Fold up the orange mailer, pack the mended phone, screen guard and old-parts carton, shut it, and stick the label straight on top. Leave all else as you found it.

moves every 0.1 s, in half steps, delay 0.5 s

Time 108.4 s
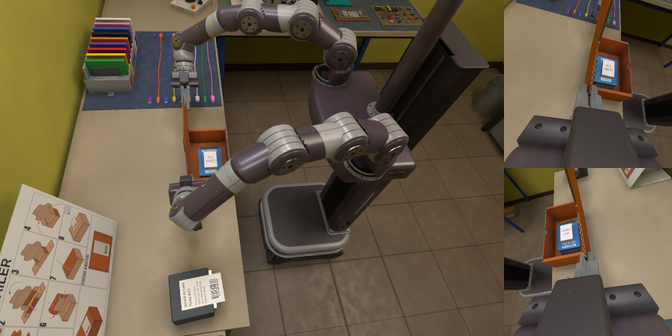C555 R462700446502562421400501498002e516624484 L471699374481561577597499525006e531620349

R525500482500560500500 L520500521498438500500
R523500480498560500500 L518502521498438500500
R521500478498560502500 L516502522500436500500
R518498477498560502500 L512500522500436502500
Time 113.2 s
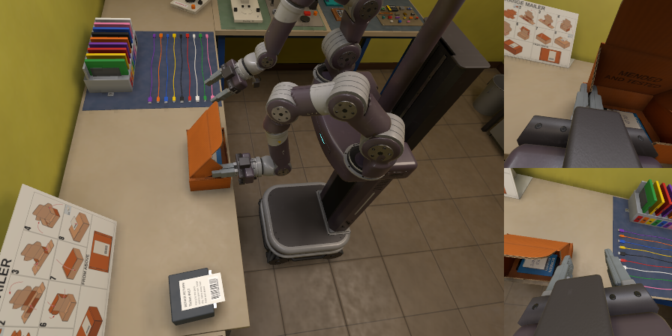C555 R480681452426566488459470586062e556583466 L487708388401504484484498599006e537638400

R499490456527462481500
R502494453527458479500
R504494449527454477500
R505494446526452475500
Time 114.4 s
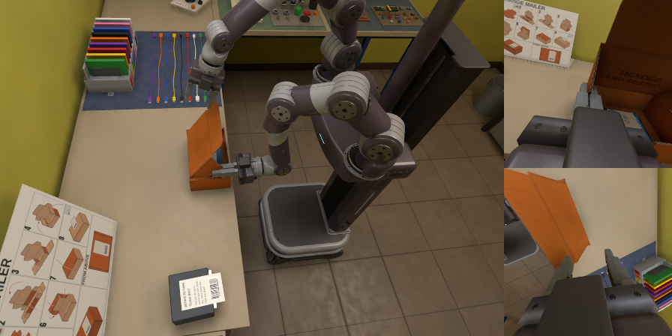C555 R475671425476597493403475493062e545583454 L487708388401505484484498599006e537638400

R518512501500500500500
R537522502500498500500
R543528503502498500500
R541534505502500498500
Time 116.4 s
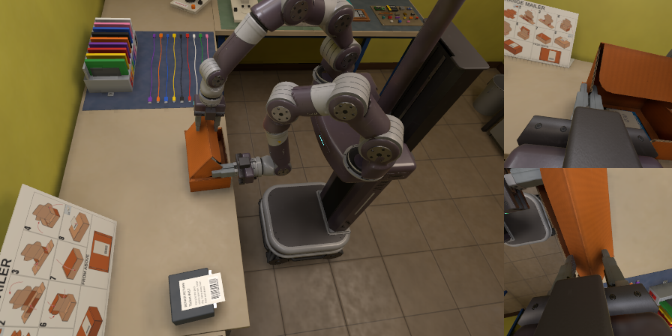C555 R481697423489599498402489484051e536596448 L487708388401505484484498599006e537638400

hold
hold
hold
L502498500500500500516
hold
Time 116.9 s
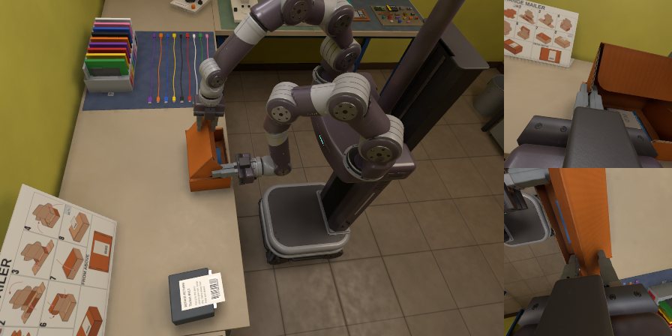C555 R480697423488599498402488483037e536596448 L487709388401505484484498599006e537638400

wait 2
L508498501
L523496502
L537496504
L551496504
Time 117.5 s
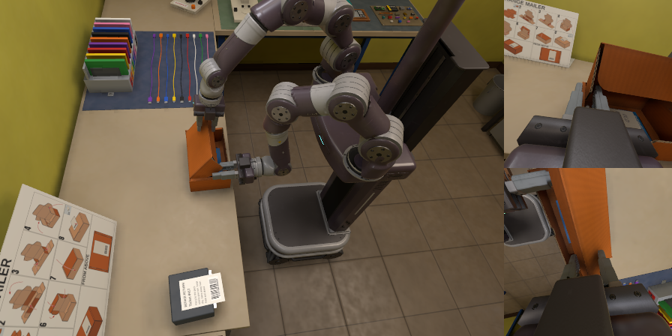C555 R480697423488599498402488483038e536596448 L487709388401505484484498599022e537638400

R502502500499500504500 L548494484491500495508
R506508499496498511500 L530490450479500483500
R512516498489496520500 L518490426471498474500
R518524499484494527500 L513492419469498475500
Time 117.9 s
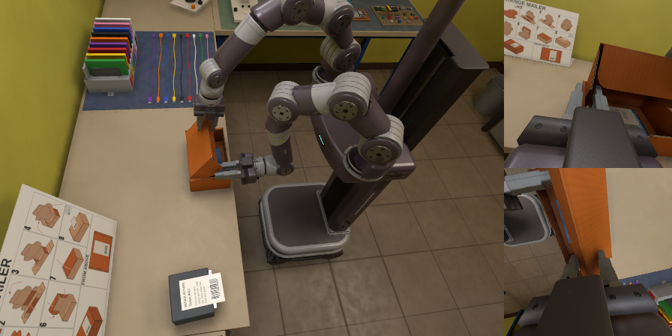C555 R480697423488599498402488483038e536596448 L491708388401505484484498599022e539638402

R519524503482496529500 L512494425470498479500
R517522505486498527500 L512496435475500482500
R515520504488498524500 L511498443479500485500
R515522504490496526500 L511500442480500487500
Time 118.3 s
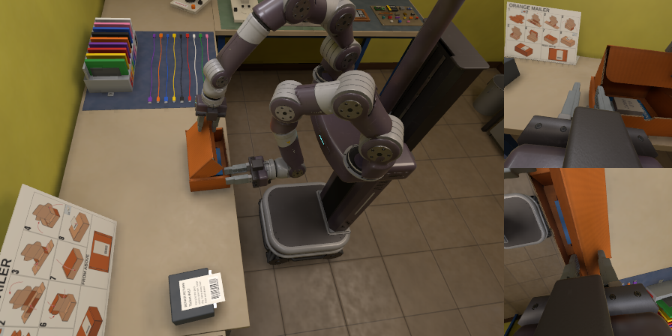C555 R481699423480598493404479483037e538595449 L499707379403514482484513598030e538634394

R515526504488496528500 L511500431475500486500
R513528504489498530500 L514502423471502484500
R511528502490496528500 L513502421469504485500
R509520503493498521500 L510502438476504490500
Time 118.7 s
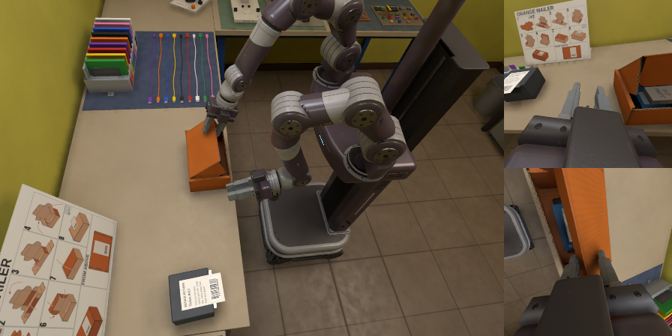C555 R485703424460590481411457484038e542594451 L501706365405524478487534593030e537627377

R505510503 L505500471489502496500
L501498496498500498500
hold
hold
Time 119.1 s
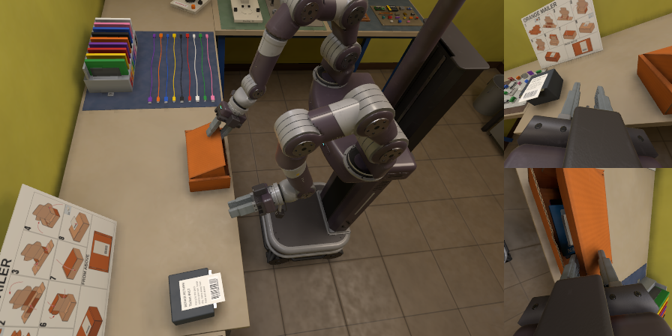C555 R487709424442577473423438485038e543600451 L504707348408529474494553584030e541624358

hold
hold
L501498504
hold
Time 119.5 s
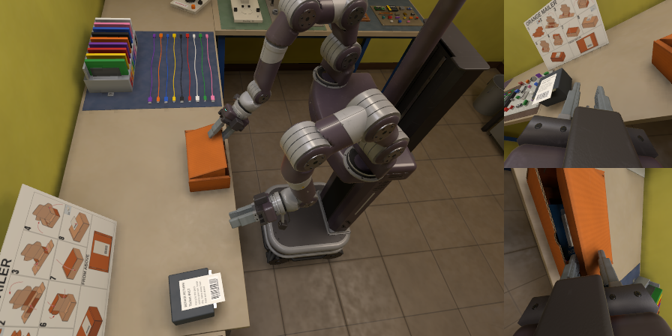C555 R487710424439574472426434486038e542602450 L504707344408530474496558582030e543624353

hold
hold
R502498500508502476500 L505500469485504496500
R502496500517506455504 L506504436472508492500
R504494499517506457500 L505504434472508492500
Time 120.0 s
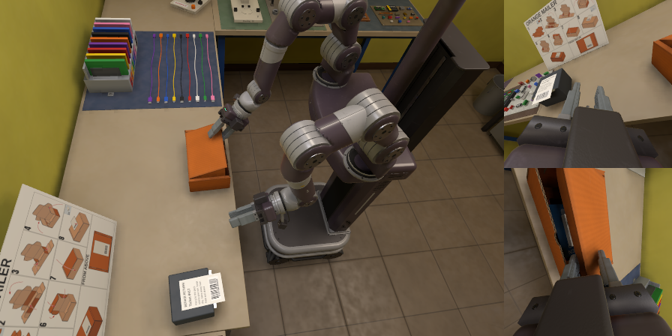C555 R487710424439574472426434486038e542602450 L504707345408530474495558582030e542624354

R506496499511502468500 L504504451477508494500
R508498501508502474510 L501502459477508496500
R510498498505502481500 L504502461477506496500
R514504500506502485500 L505502457475508496500
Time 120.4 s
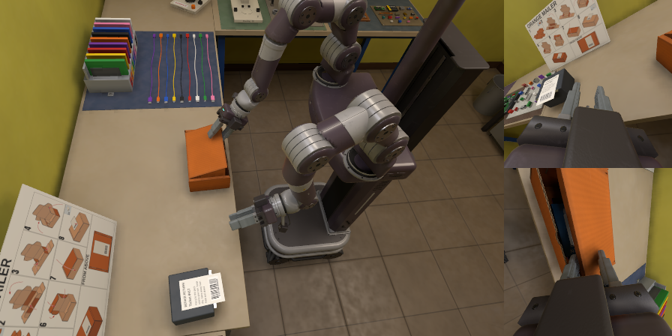C555 R487710424451585478416448484039e542599450 L505708338408530473499566575030e546624346

R521512505504500489521 L508502450473510494500
R523516506503500493500 L509504444468512493500
R514512502501500496500 L509504444466512493500
R512516502 L509504446466512493500
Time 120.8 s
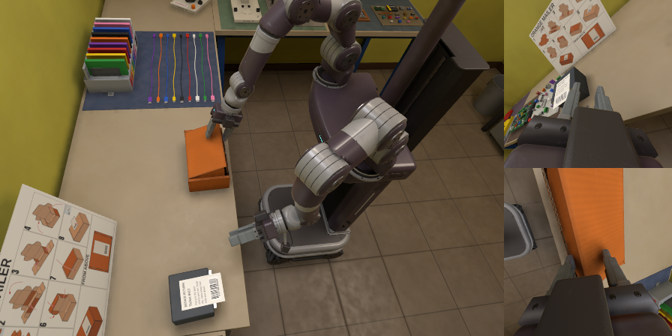C555 R489709424469594485407466483053e539596449 L505709328408529473506578562030e551625337

R511522504502500498506 L509504444461514494500
R511526504 L514506435452518492500
R509524503500500500500 L514506439454516491500
R507518503 L509502466473510496500
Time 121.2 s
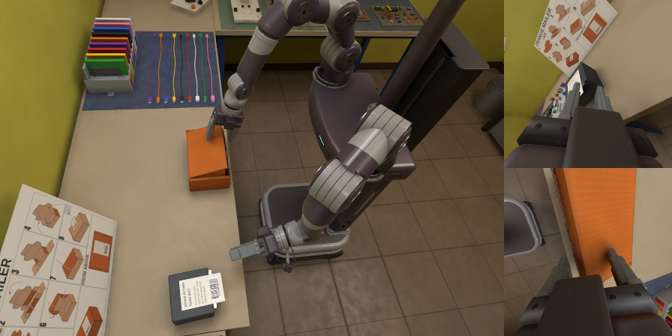C555 R492712425474596487406472482074e538597448 L507710316407527474514590542030e559626328

R504514501
R502512502 L500496502
R500508502
Re480496489
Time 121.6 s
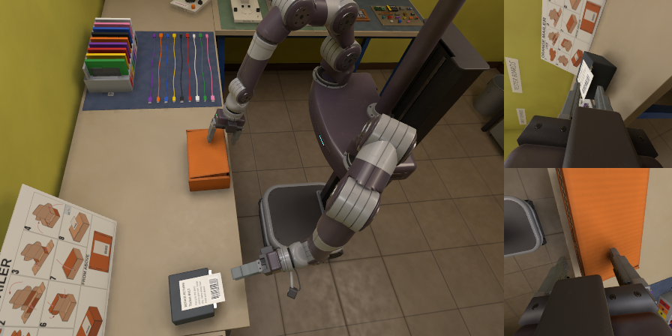C555 R493716425474596488406472482081e537600447 L509712302406525477523597509030e567629320

Re480494491 L502498502
Re485494492
Re485496492
Re485496492
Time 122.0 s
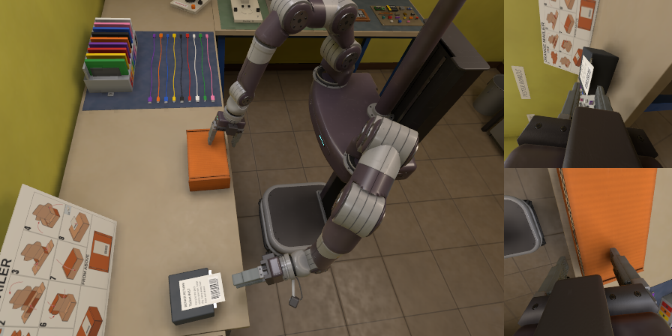C555 R493719425474596487406472482080e536602447 L509712301405524478523597505030e568630320

Re485496492
hold
hold
R500504502
R500508502
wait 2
R500506502
hold
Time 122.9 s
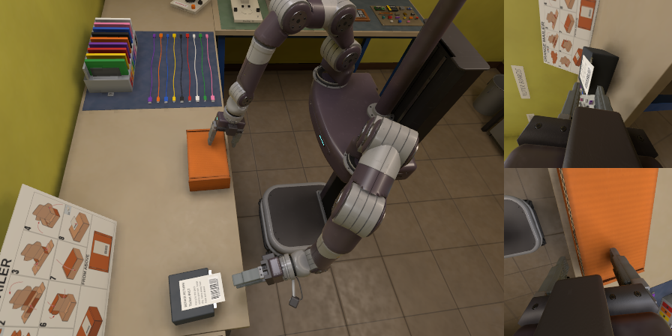C555 R493719425474596488406472482080e536602446 L509712301405524478523597506030e568630320

hold
R507488503 L484502499
R509468507501502496506 L468504493500498498500
R498446514505502491500 L466506493
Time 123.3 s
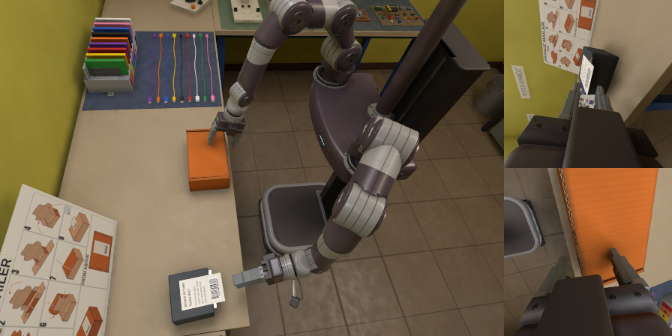C555 R493719425473595487406471482080e536602447 L509712301405524478523597506030e568630320

R487438522508502487460 L472504492
R467444524508502485460 L477504496
R449456521507502483460 L477504496
R438470518507502483472 L484502499
R434478517508504485500 L496500501500500500470
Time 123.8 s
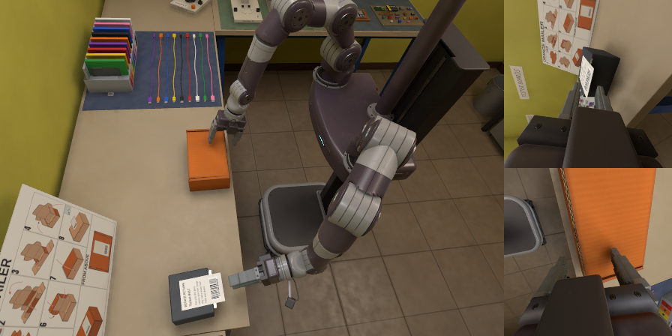C555 R494715426475596488405473482086e538597448 L505713300406525477524597506030e564631321

R432480517506502487500 L502498502
R438480516506502489500 L502494502
R461488510 L502492502
R486496502502500498500 L505478503
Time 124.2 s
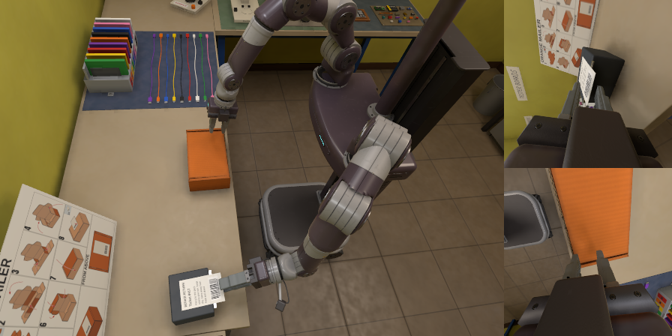C555 R486704430486599494403486482018e534596451 L499714298406525477524597506030e561633322

L507448503499500504500
L510428511498500511500
R505498503 L506432537498500511500
L499450569499502506500
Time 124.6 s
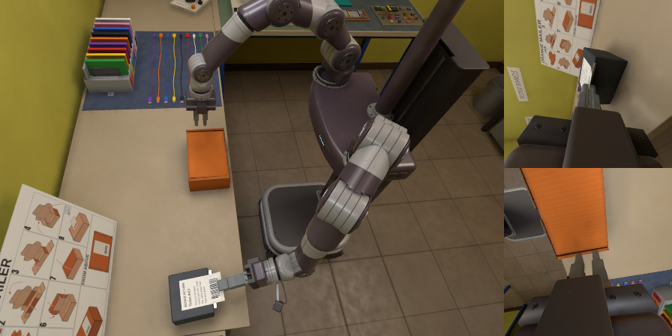C555 R472700433496600499401496484018e527603452 L499713298406524477523597505000e561632322

L492472597499502504500
L490488613
L489496621498502502500
L490498623500504500500
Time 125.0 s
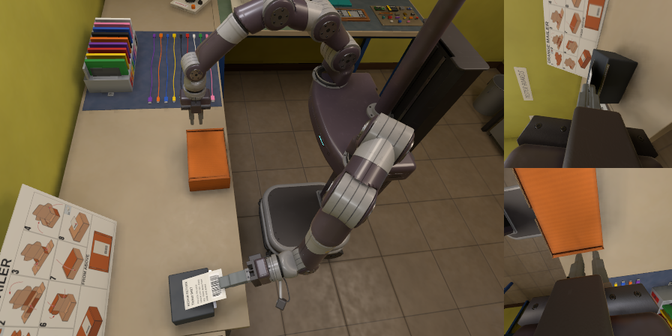C555 R471700433497600500401497483018e526603452 L500702300405520477520598505000e563623325

L492498623500504500500
L492498623
L491498621498504502500
L491496619
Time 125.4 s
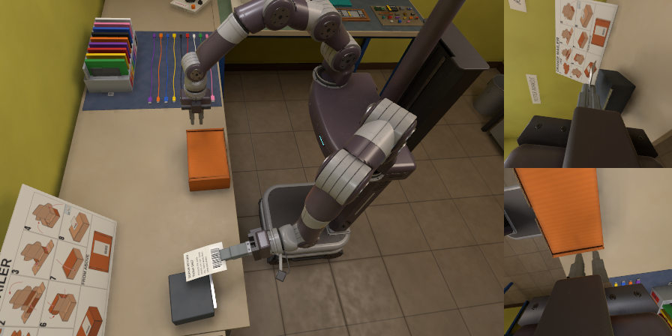C555 R471700433497600500401497483018e526603452 L498698321404518477518598504000e554619338

L491498619
L489498621500502500500
L489498621500504500500
L491498621
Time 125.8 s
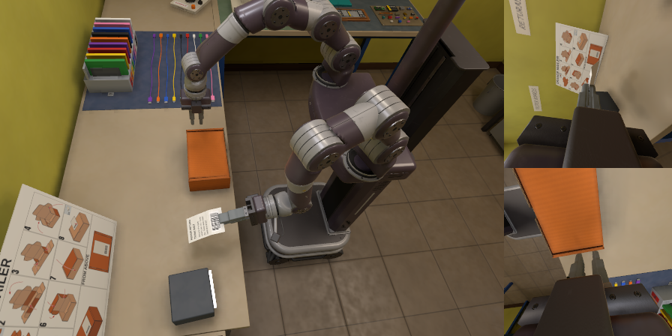C555 R471700433497600500401497483018e526603452 L496698347404518479518598504000e544620360

L491498619498502500500
L491498619
L489498619500502500500
L490500615500504500500
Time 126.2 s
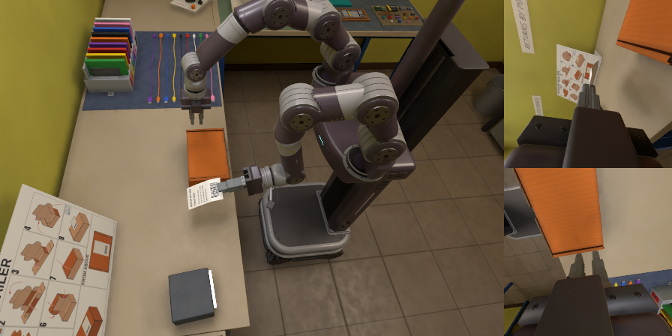C555 R471700433497600500401497483018e526603452 L493698373404518480517598504000e542620389

L492508599
L496514576
L499510541
L500504512
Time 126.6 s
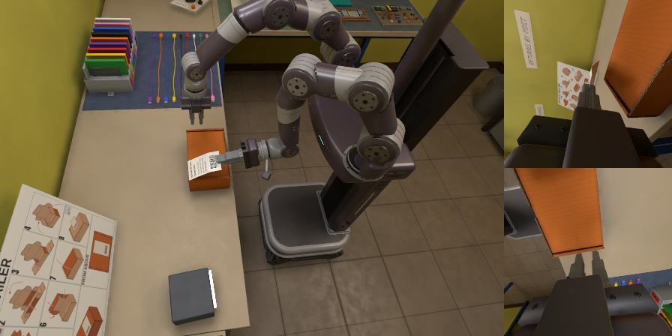C555 R471700433497600500401497483018e526603452 L491698399403517481517598503000e549620412

hold
hold
hold
hold
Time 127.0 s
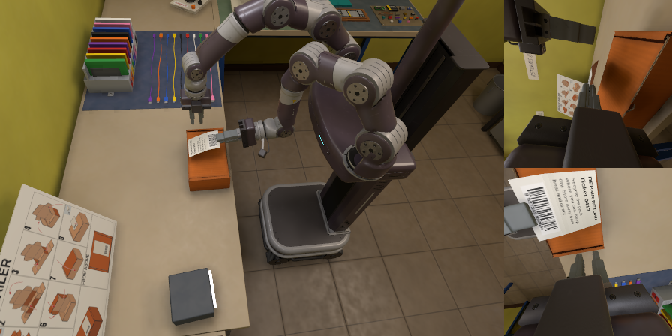C555 R471700434497600500401497483018e526603452 L489700419403517483517598503000e553622423

L502496498
L503496495
hold
hold
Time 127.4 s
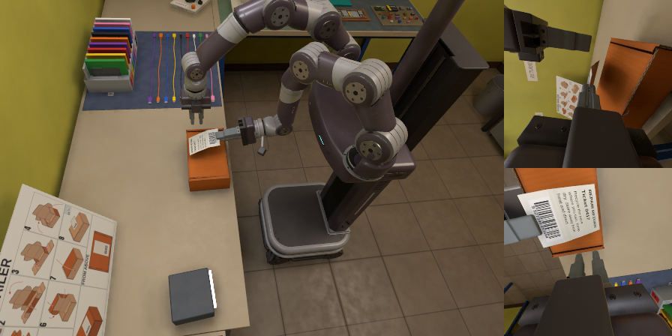C555 R471700433497600500401497483018e526603452 L489700419403518483517598503000e553623423

hold
L503506506502502500500
L506514511502504502500
L507520507
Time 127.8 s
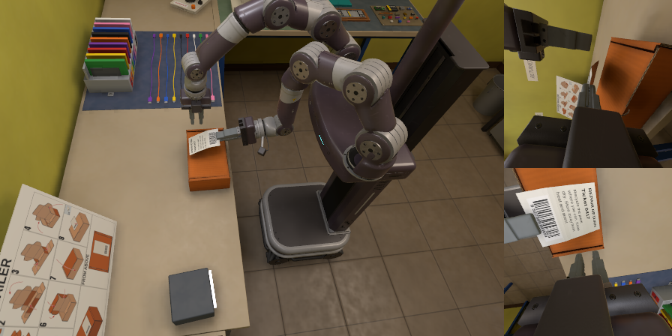C555 R471700433497600500401497483018e526603452 L489700418403518483517598503000e553622423

L504522501500500500500
L504522499501500494500
R503500493 L506520501502500488500
R506508463 L506520501503500479500
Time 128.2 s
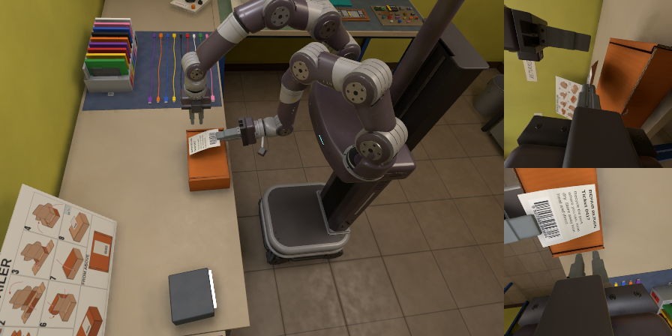C555 R471700433497600500401497483018e526603452 L489702420403517484517598503000e553624423

R511520431 L506520499505500471500
R513530419 L506518497505500467500
R512536427500502502500 L504516499505500469500
R509546456 L504510499504500475500
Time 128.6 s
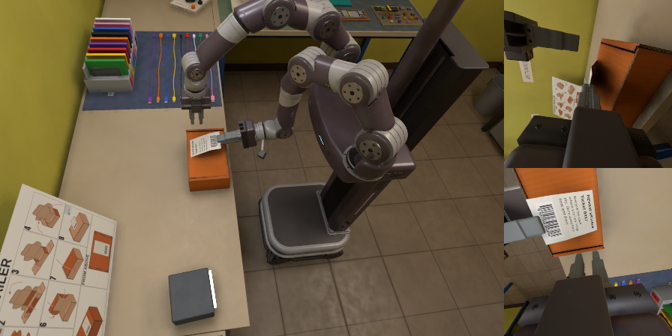C555 R471700433497600500401497483018e526603452 L490707420404522485521598504000e553626424

R505550483 L504506499503500483500
R503540495 L502502502503500491500
R502522500
R502510502
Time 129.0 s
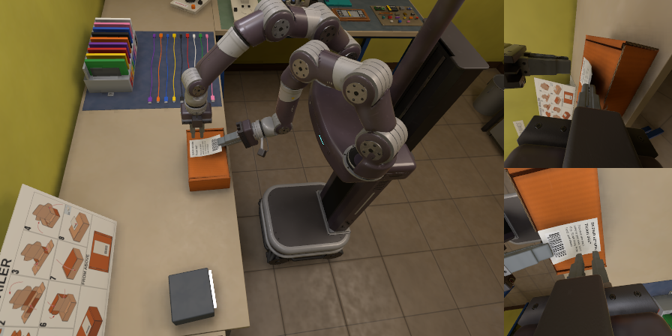C555 R473706418497600500401497484018e526609443 L491711420411543486542590507000e552619421

R502504502
R502502500
hold
hold
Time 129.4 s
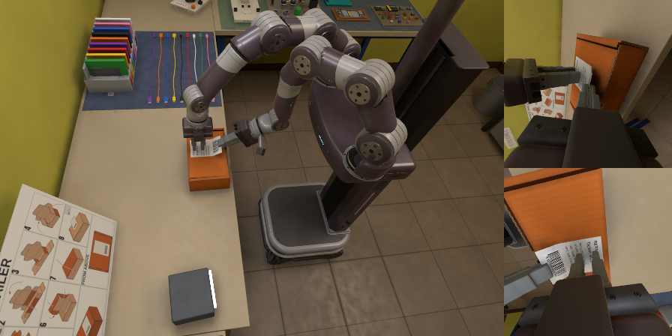C555 R474715416496600500401496484018e524615440 L491712420414550487549587508000e552616420

L502494500500500500510
L504490499
L516486501
L530478499500500500520
L545468476
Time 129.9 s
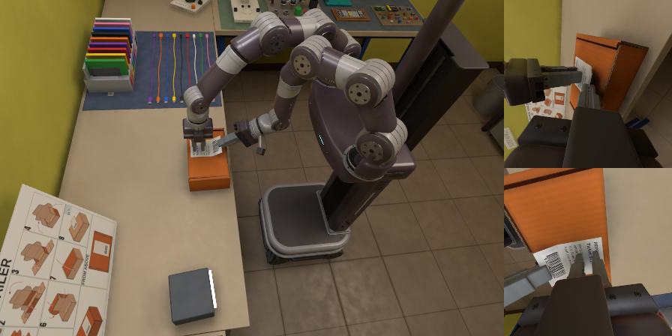C555 R474716416496600500401496484018e524615440 L491712420414550487549587508000e552616420

R502498500 L552460449
R506486501 L542464420
R514474502 L524472401
R537474504 L515478394
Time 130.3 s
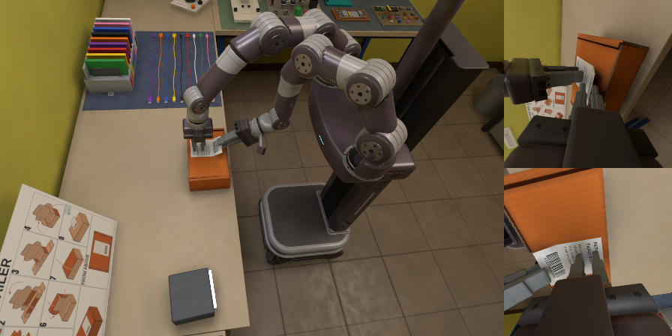C555 R474716416496600500401496484018e524615440 L493710420414550487549587508024e554613420

R560482508 L513480393
R562498510 L515480392
R552514508 L515478394
R529522505 L511480395
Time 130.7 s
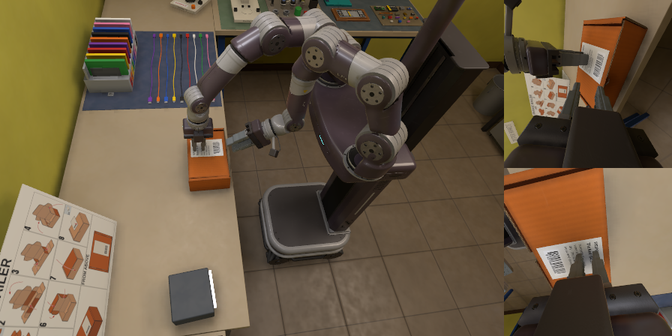C555 R475714416496600500401496484018e525613441 L502703408415551487550586508030e556605411

R511522502 L508482403
R502516500 L508488438
R502506500
R502502502
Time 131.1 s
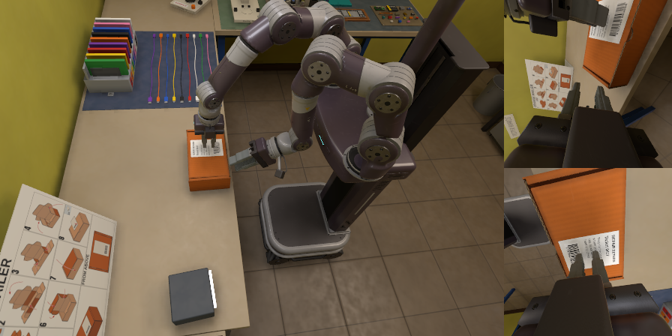C555 R485712418496600500401496484018e531606441 L505699384415550487550586508030e552601390

hold
hold
hold
hold
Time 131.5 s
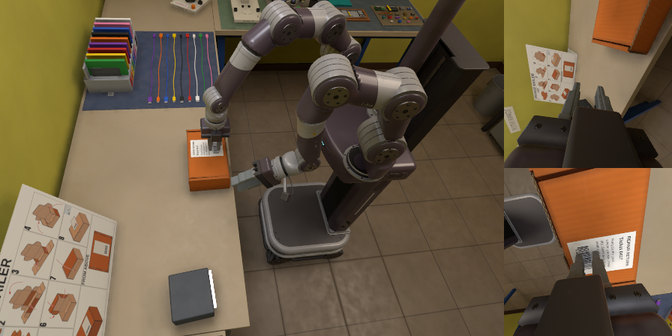C555 R488716418496600500401496484018e530607441 L506696368414550487549587508030e553598376

hold
L500498502
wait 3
R503472504
R502444510500500500512
R498436539
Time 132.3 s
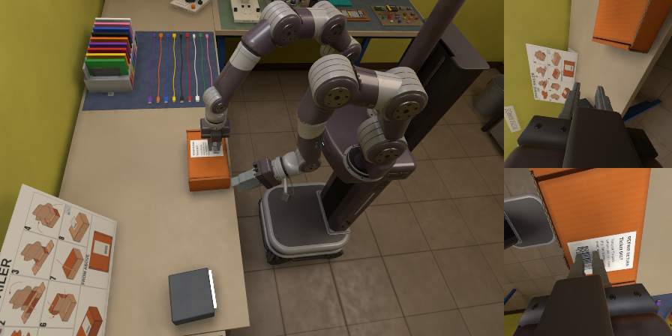C555 R488716418496600500401496484018e530607441 L506696368414550487549587508030e553598376

R495446570
R494456590
R492462601
R492466603
R493466605
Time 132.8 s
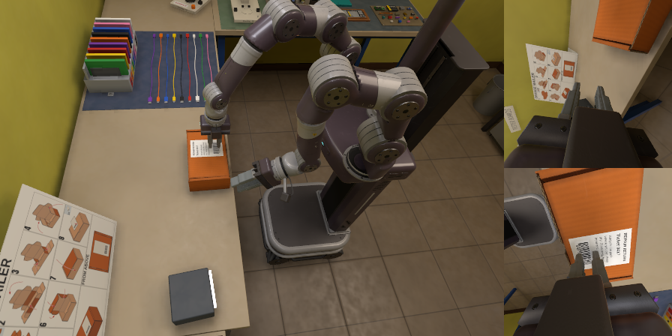C555 R488709419496600499401496484030e533601444 L506696368414550487549587508030e553598376

R493466605
R494468598
R498478561
R502492522
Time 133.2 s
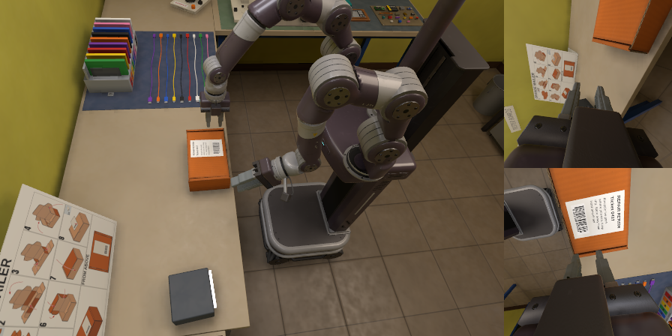C555 R486700439496600499401496484030e535593456 L506696368414550487549587508030e553598376

L502500500
R500498500
hold
hold
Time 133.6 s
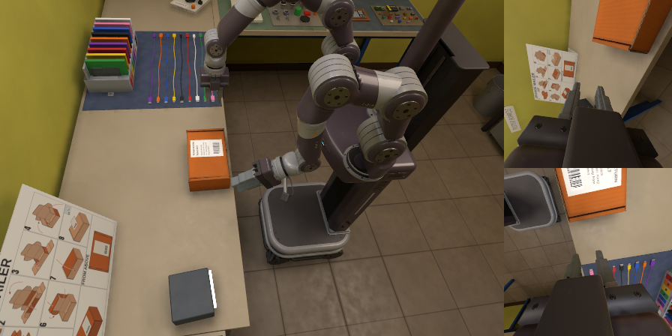C555 R484693459496600499401496484030e537589467 L506696368414550487549587508030e553598376

hold
hold
hold
hold
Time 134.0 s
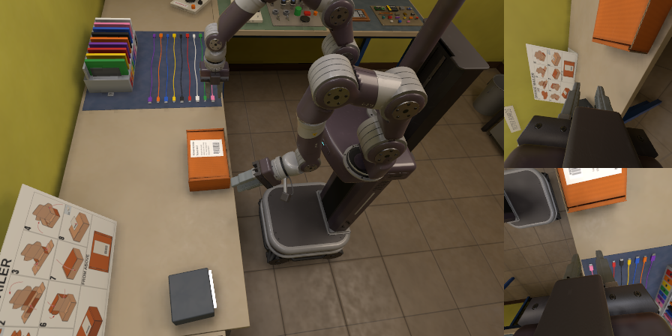C555 R484693460496600500401496484030e537589467 L506696368414550486549587508030e553599376

hold
hold
hold
hold
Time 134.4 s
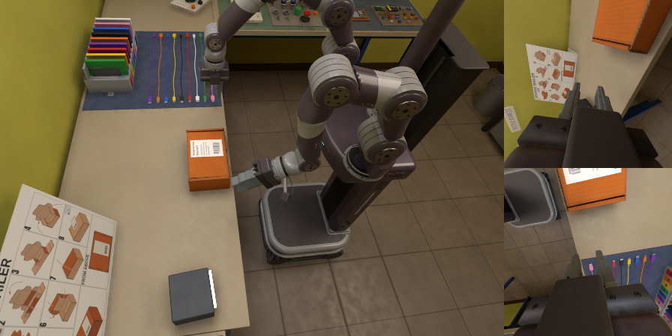C555 R484693460496600500401496484030e537589467 L506696368414550486549587508030e553599376

hold
hold
hold
hold
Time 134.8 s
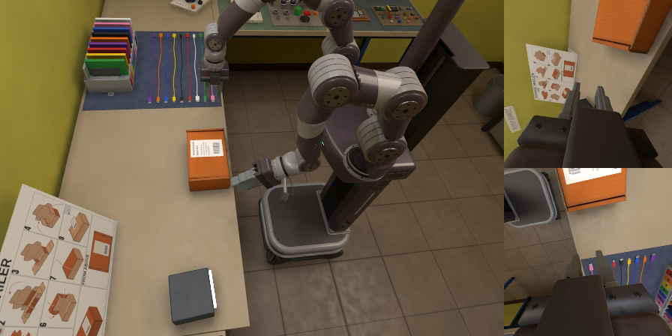C555 R484693460496600500401496484030e537589467 L506696368414550486549587508030e553599376

done
